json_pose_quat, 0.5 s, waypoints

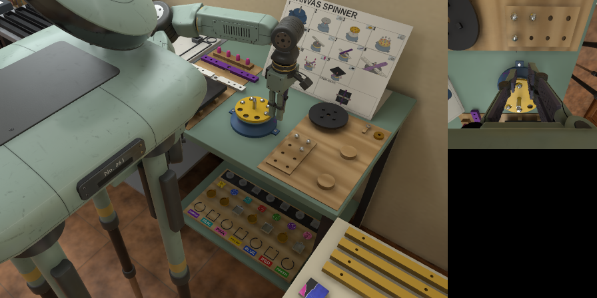R 587 -123 96, 0 0 -100, -100 0 0, 20. Base. Camera -212 -548 836, 55 44 -71, 61 -79 -1
{"arm": {"position": [0.587, -0.123, 0.096], "rotation": [0.000, -0.708, 0.707, 0.001], "gripper": 0.020}, "base": [0.000, 0.000, 0.000]}

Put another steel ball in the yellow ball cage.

{"arm": {"position": [0.567, -0.220, 0.065]}}
